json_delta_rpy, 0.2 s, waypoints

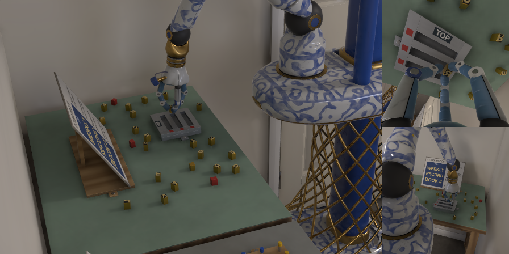R 450 -124 57, 13 -2 -99, -4 -100 2, 15, tips 0 -14 145, 15 7 146, -15 7 146. Base. Camera 915 1582 990, -25 -83 -50, -95 32 -5

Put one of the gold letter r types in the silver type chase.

{"arm": {"position": {"x": -0.1, "y": -1.0, "z": -7.2}, "rotation": {"roll": 0.0, "pitch": 0.0, "yaw": -0.4}, "grip": 0.00, "index": {"index_x": -4.1, "index_y": -0.4, "index_z": -1.3}, "middle": {"middle_x": 4.2, "middle_y": -0.5, "middle_z": -1.4}}}
